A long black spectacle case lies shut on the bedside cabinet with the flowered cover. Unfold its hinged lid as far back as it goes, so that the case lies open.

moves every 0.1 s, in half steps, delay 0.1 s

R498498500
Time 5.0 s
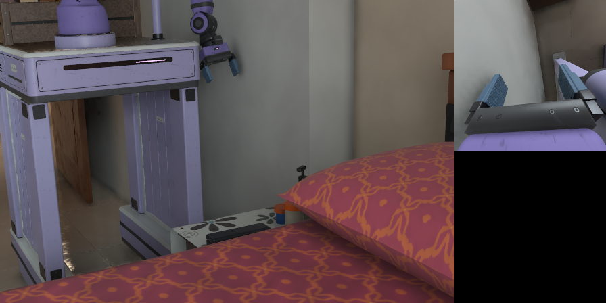C514 R492566792531590470413514453094e460419822

R507498485
R523500462
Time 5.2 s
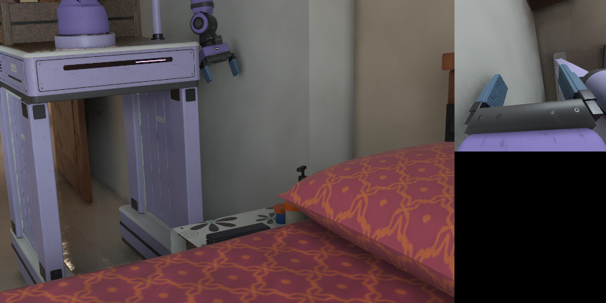C514 R492566792531590470413514453094e460419822

R537502437
R544504414500496500500
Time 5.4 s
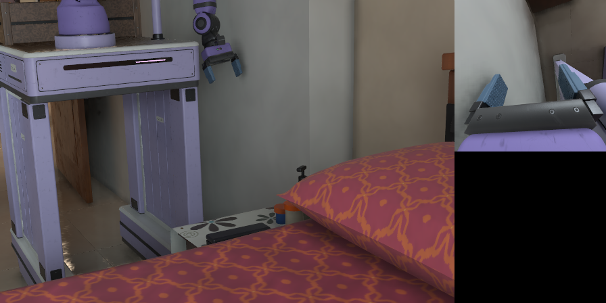C514 R494566788531590470413514453094e463420819

R542506403498490498500e561506393
R540510396495484495500e559510382
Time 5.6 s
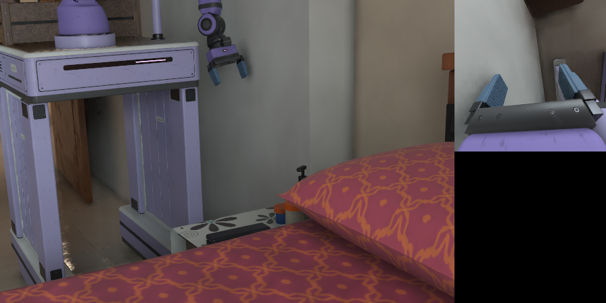C514 R500567776531590470414514451094e468420810

R533512399495480495500e553516385
R528514394493478494500e544518385
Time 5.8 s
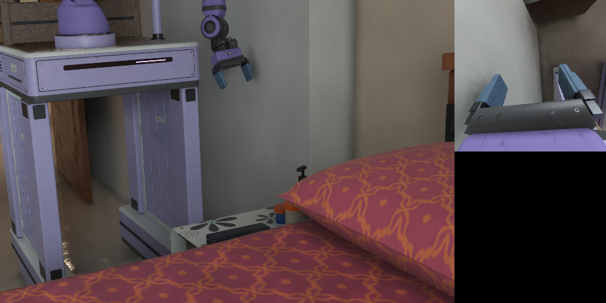C514 R505568765535589471417515445094e475421797

R522516392493476494500e540524386
R517518395493474494500e533526389
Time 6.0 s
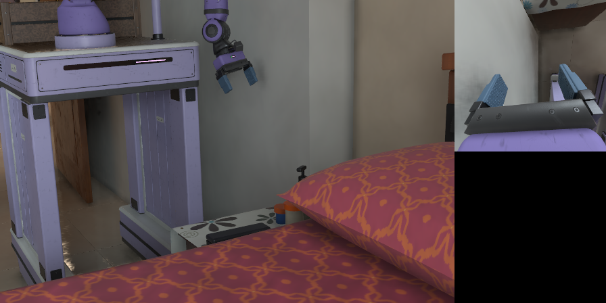C514 R507569755538588471421515440094e480423785

R515520397494472492500e527530387
R512520394492472492500e521534388
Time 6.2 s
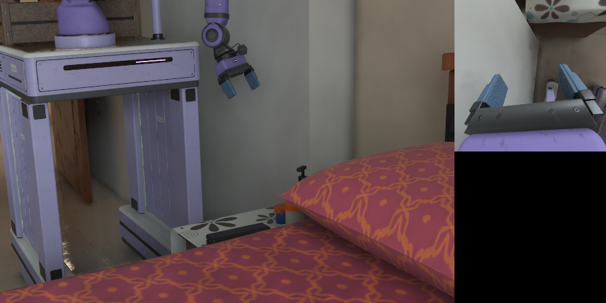C514 R509572741544586474430514430094e483426773

R506522393492472492500e515534389
R501524394492472492500e511540398
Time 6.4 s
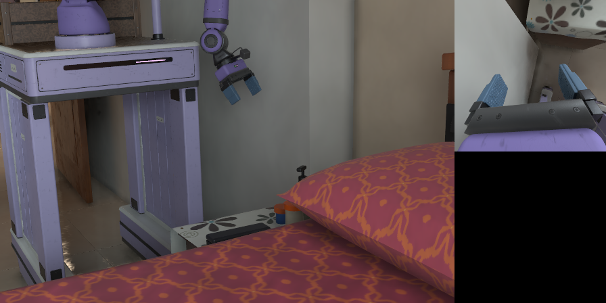C514 R510574732548584475436514424094e486429761

R501524396492472492500e511546423
R499524397491470494500e508548426
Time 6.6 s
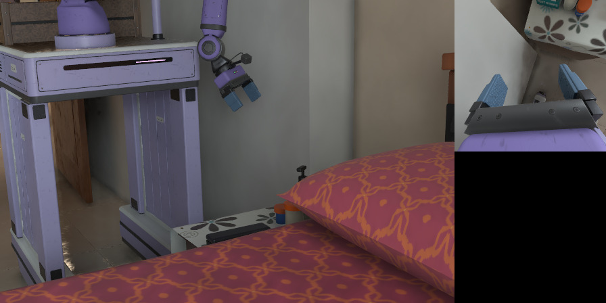C514 R511578717554582479447513416094e487434749

R494526398493472494500
R491528395494472492500
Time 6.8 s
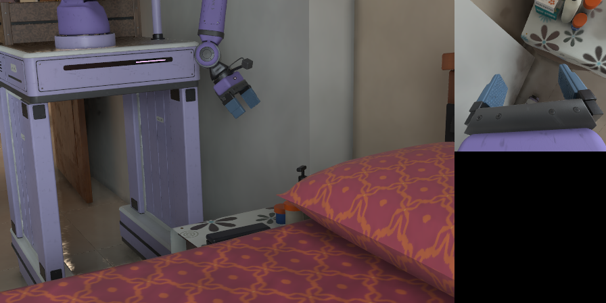C514 R510581706557580482457511410094e488439741

R490528397492472492500
R489528401492474492500
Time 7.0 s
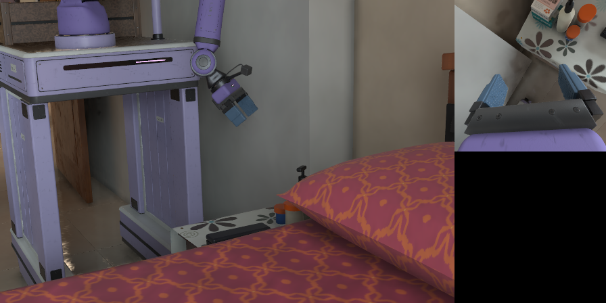C514 R509584694561578487467510406094e487444730

R488530397491474494500
R486530396493476494500
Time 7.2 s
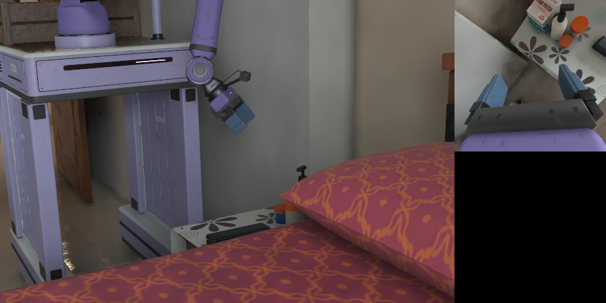C514 R508588683564576490477507403094e485450721

R486530398493476494500
R484532398493478494500
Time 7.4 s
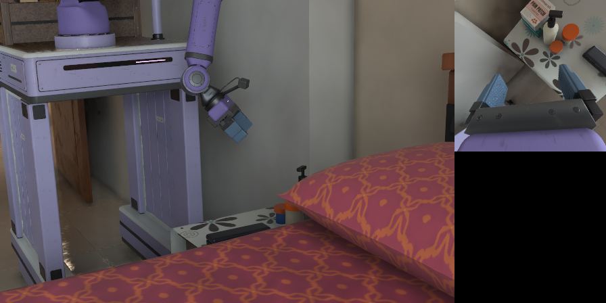C514 R507591671567574495487505401094e483455712

R483532402495480495500
R484532400495482495500
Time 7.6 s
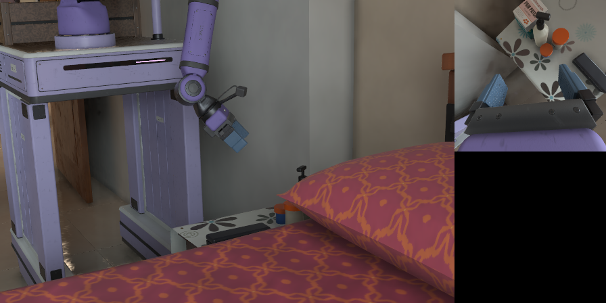C514 R505594663568573498493503400094e480462704

R482534398495486495500
R482534398
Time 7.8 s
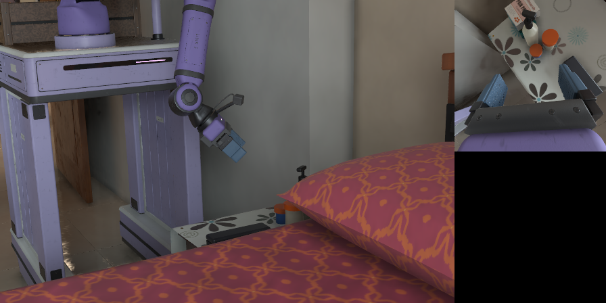C514 R503598652569572501500501400094e477469697

R484534400
R482536398
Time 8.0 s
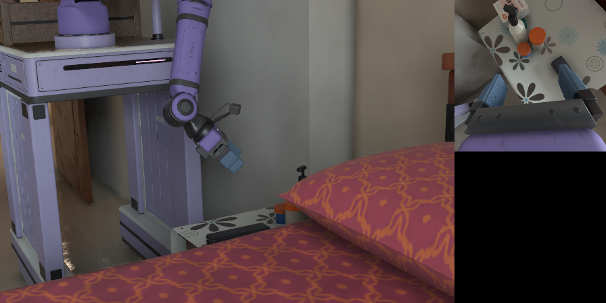C514 R501603638570571503504500400094e472476690

R482536400
R486534400
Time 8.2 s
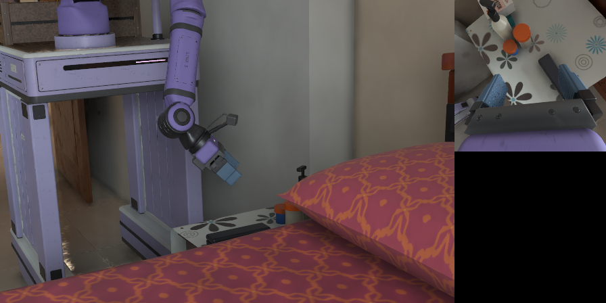C514 R499607626570572503504500400094e468483684

R489536403500500500500
R490534410e438578455
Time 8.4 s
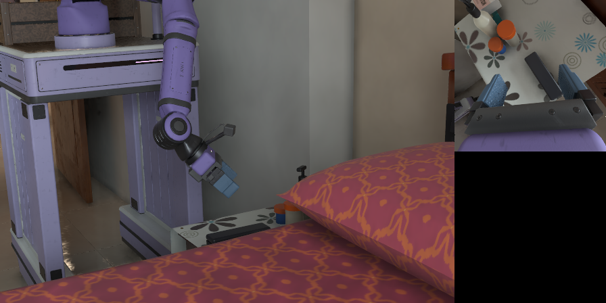C514 R497611615570572503504500400094e462491679

R493528423e440570464
R497520440
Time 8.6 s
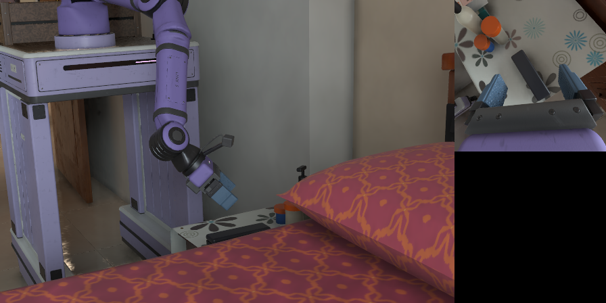C514 R496615605570572503504501400094e456500674

R502512466
hold
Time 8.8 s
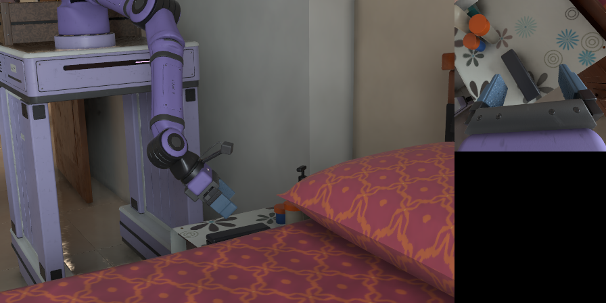C514 R496617600570572503504500400094e450507672

hold
hold
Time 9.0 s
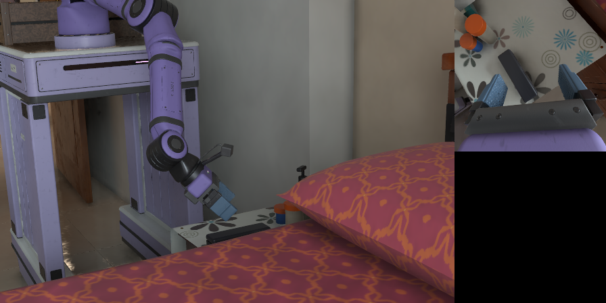C514 R496618599570572503504500400094e449509671

hold
hold
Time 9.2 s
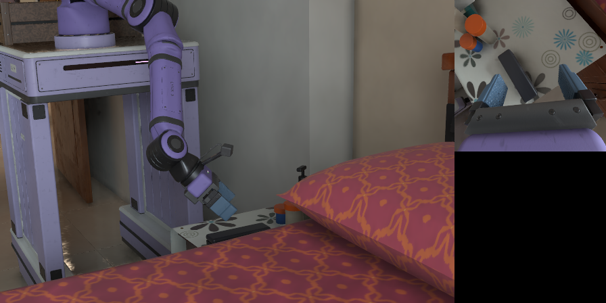C514 R496618599570572503504500400094e449509671

hold
R500494502
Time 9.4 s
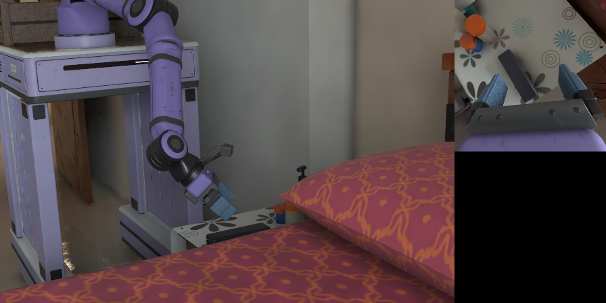C514 R496618599570572502503500400094e449509671

hold
R502496502
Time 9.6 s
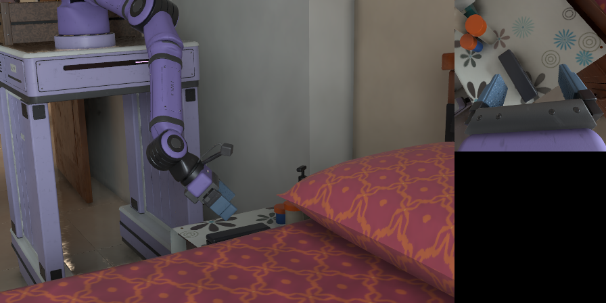C514 R496617599570572502503500400094e449509671

hold
hold
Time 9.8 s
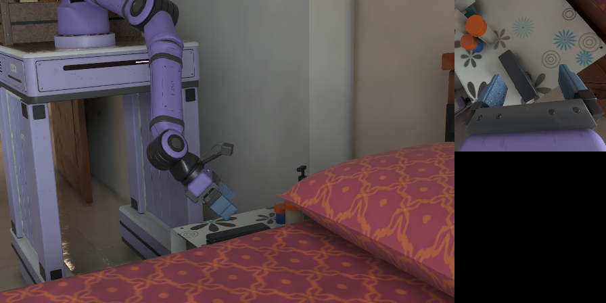C514 R496617599570572503504500400094e449508671

R491516521500494502500
R487536540500486502495
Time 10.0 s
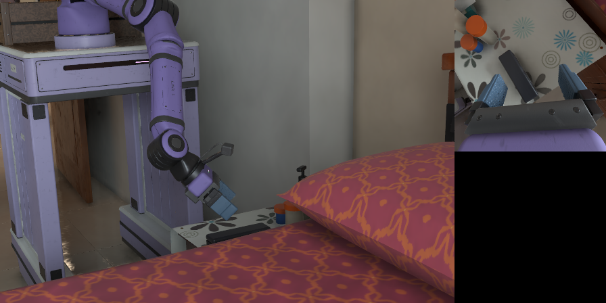C514 R496618599570572503504500400094e449508671

R487546538500482502500
R492546525500482502500
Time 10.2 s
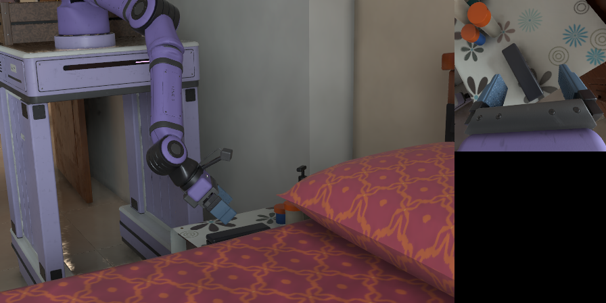C514 R495623604569572507510500401089e450510672

R495544515500482502495
R495542511500484502500
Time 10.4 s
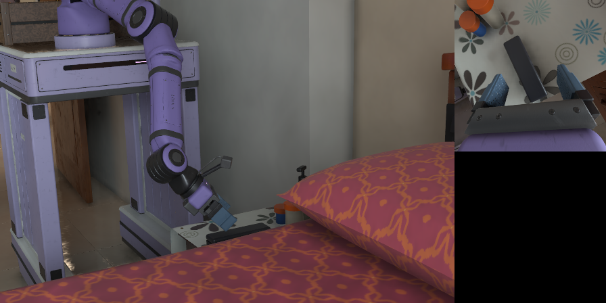C514 R494628606567573512517500401084e448516673

R497534505500490502495
R497526505500494500500
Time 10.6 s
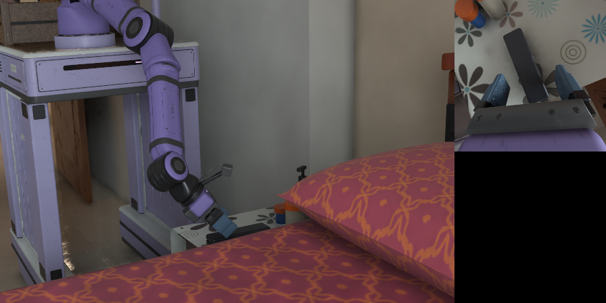C514 R493633607566574515522500403079e445522673

R487512513500488500495
R477502521500478500500
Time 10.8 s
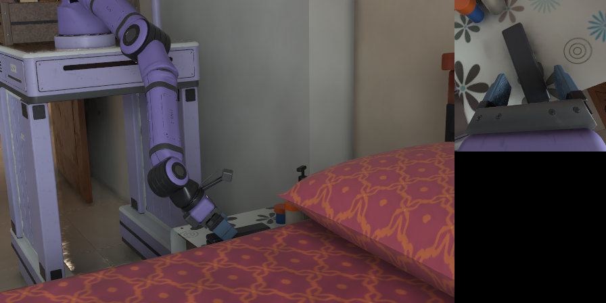C514 R493635607566574516524500403079e442527673

R482498514500482500495
R492498506
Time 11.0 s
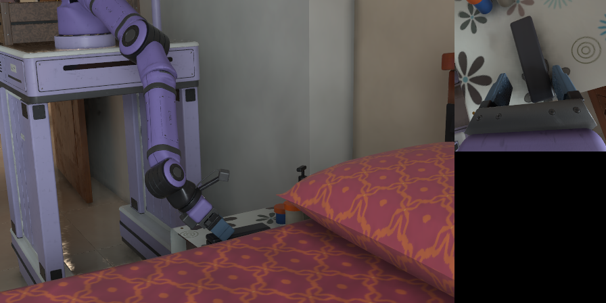C514 R490636610564574523533500406069e442528673

R500496502500500500495
hold
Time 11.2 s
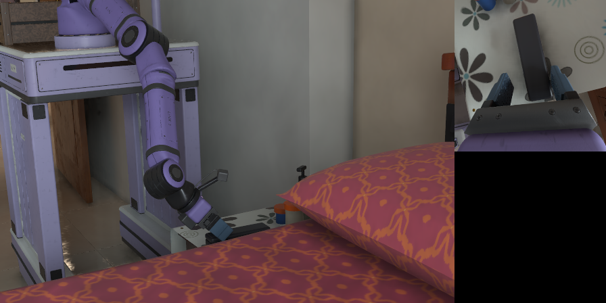C514 R490636610563574524534501406064e441528673

R500498502500500500495
R500498502
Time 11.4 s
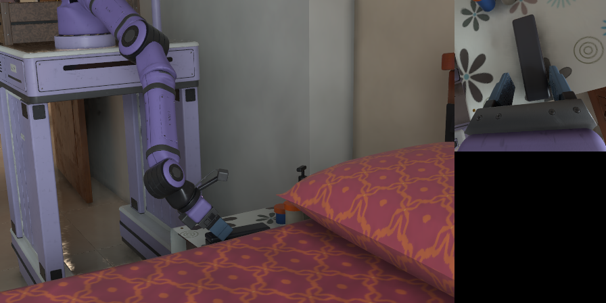C514 R490635610563574523534501406059e441528673

R500498502498500500495
hold
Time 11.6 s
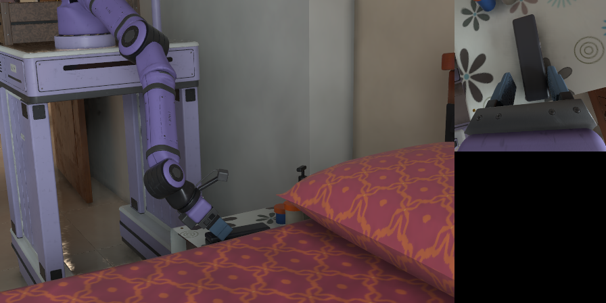C514 R490636610563574524534500406054e441528673

R500496502500500500495
hold
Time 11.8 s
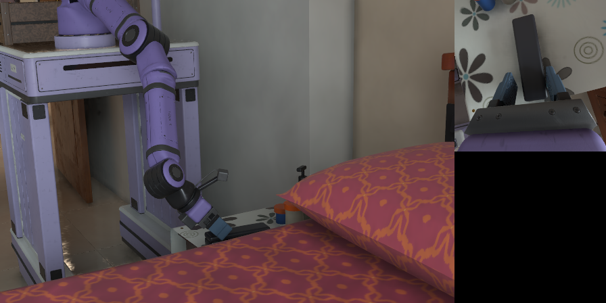C514 R490636610564574523534500406049e442528673

R500498500500500500495
hold
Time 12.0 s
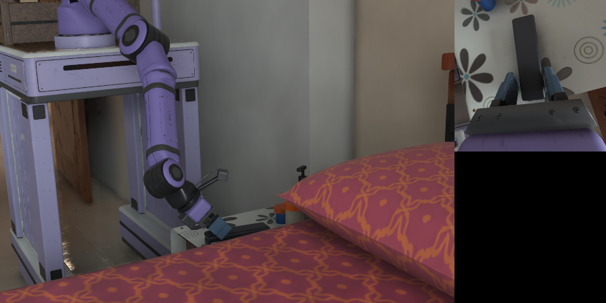C514 R490635610563574523534500406045e442528673

R500498502500500500495
hold
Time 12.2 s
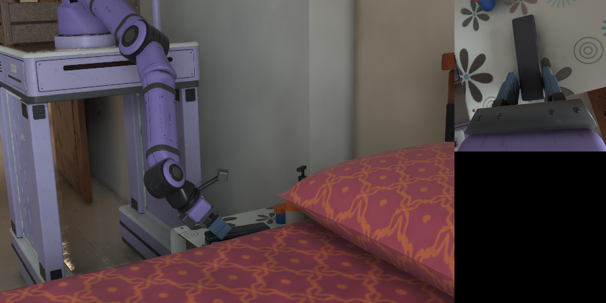C514 R490636610563574523534500406045e442528673

hold
hold
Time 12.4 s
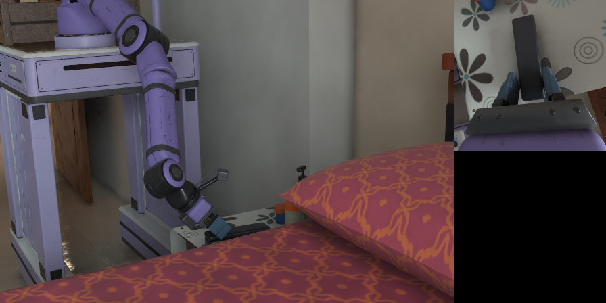C514 R490636610563574523534500406044e442528673

R499496506507504504500
R496496509515510505500
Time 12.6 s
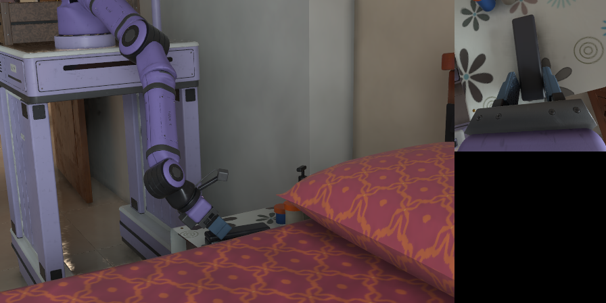C514 R490636610564574523534500406044e442528673

R495494511523514507500
R495494513527518508500
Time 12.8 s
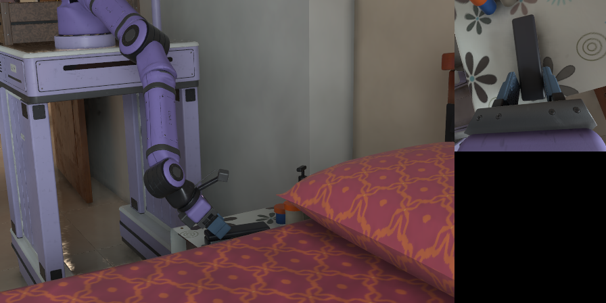C514 R490635611563573526529508405044e442528673

R495494515529518509500
R495496515529518507500
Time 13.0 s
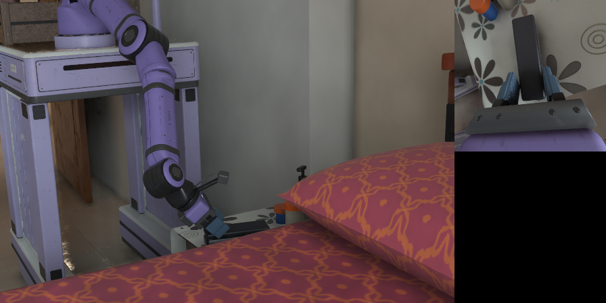C514 R490635612563573528524516404044e441528673

R496496516530518505500
R496496516530518505500
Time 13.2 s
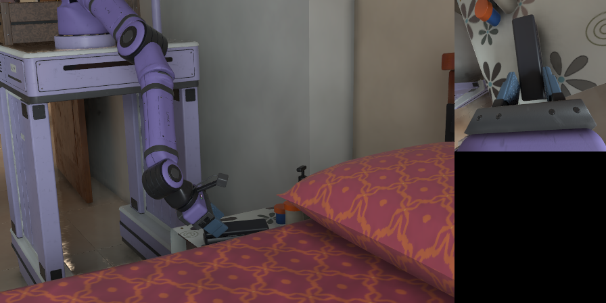C514 R489634614563570533515530406044e440528673

R496496516530518505500
R496496516530518503500
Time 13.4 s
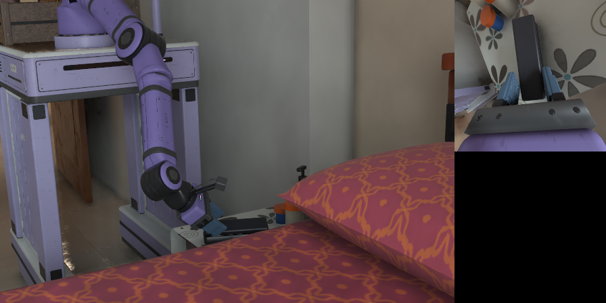C514 R489634616565567536508541409044e439529672

R496496516531518501500
R497496514531518501500
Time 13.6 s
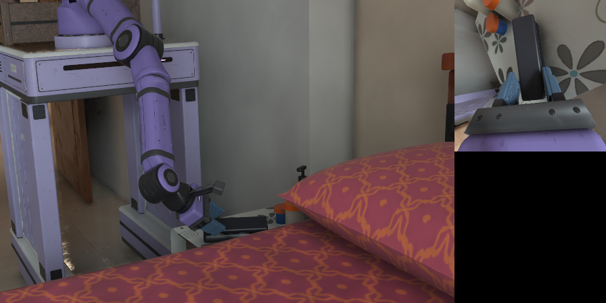C514 R488633617567563539502551414044e438530672

R499496514529518498500
R499498514529518498500
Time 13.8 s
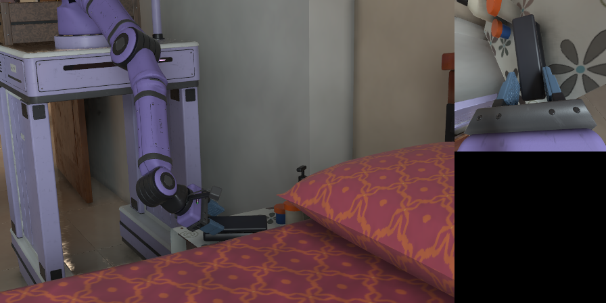C514 R488633618569560541498558419044e436532672

R499498514529518498500
R497498514530518496500
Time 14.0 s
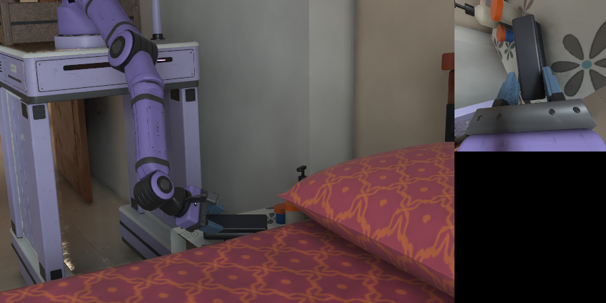C514 R488633619572555542493567426044e434534672

R497498512524516495500
R500498510519512496500
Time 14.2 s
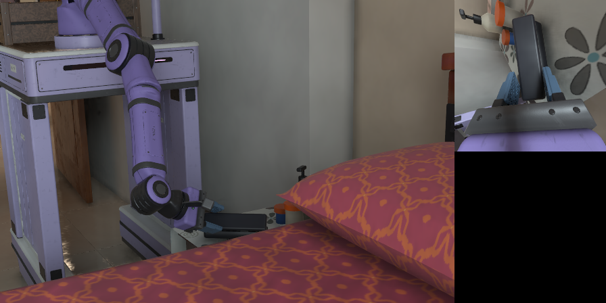C514 R488633621577548543488576436044e432536672

R501498506511508498500
hold
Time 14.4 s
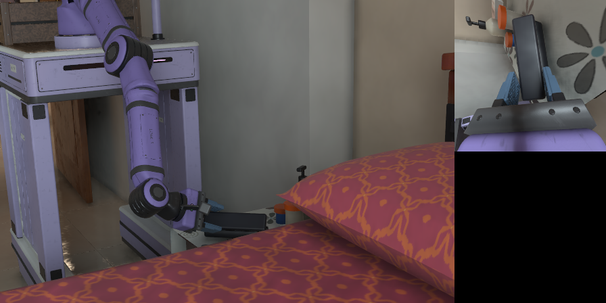C514 R488633622579544543487580442044e431537672

R500498502
hold
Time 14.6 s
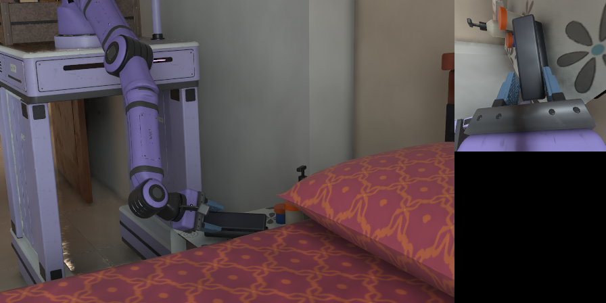C514 R488633622579544542486580442044e431537671

R500498502500500500517
hold
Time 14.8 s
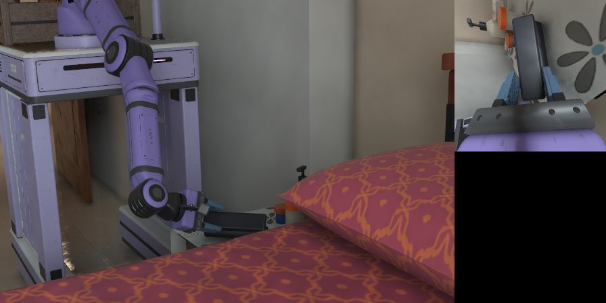C514 R488633622579544542486580442044e431536671

hold
hold
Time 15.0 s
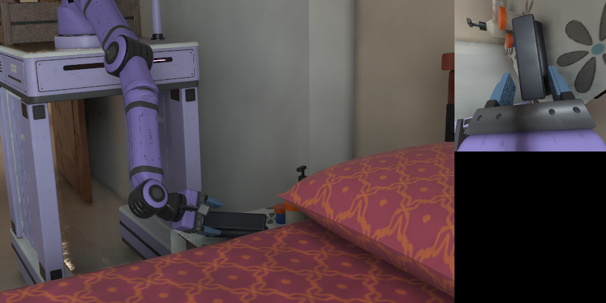C514 R488633622579544542486580442061e431537671

R502496502498500500500
R502494500491498504500
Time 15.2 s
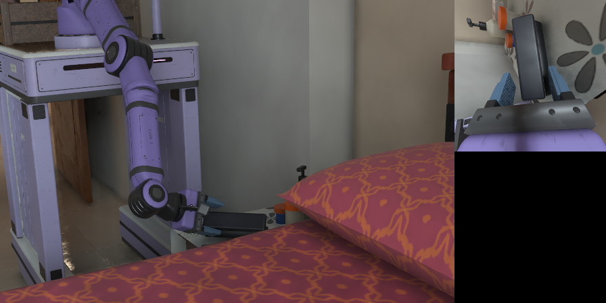C514 R488633622579544542486580442061e431537671

R500492498480496506500
R500488498471496510500
